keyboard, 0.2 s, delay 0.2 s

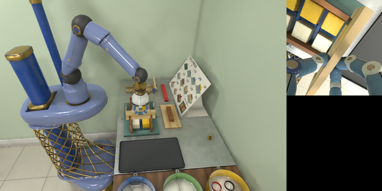R -29 645 699, -2 100 9, 8 9 -99, 7, tips 0 -16 147, 6 7 144, -7 7 143. Base. Camera 817, -1 60 80, 100 2 0

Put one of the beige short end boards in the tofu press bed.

> f2 x7
